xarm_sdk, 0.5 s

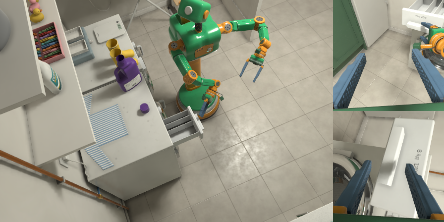R 463 -176 768, 59 -72 -35, 19 -30 94, 56. L 429 155 944, 52 -75 -41, -82 -57 1, 76. Camera 1145 -491 2366, -45 6 -89, 37 92 -12
right.set_servo_cartesian([462.9, -175.6, 767.8, 110.6, -2.2, 38.6])
right.set_gripper_position(598)
left.set_servo_cartesian([429.3, 154.6, 943.6, 179.3, -65.5, -54.3])
left.set_gripper_position(809)

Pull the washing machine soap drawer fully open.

right.set_servo_cartesian([436.3, -160.7, 803.9, 118.6, -8.6, 38.4])
left.set_servo_cartesian([429.2, 155.3, 943.6, 179.3, -65.5, -54.2])
